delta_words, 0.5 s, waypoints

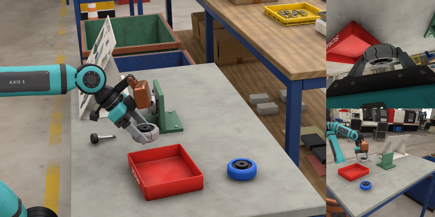R -92 676 1417, 64 77 -4, 7 -1 100, 79. Camera 763, -2 39 92, 100 6 0

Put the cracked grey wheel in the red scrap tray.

R right 53 down 1 near 113 ccw 4 close 10
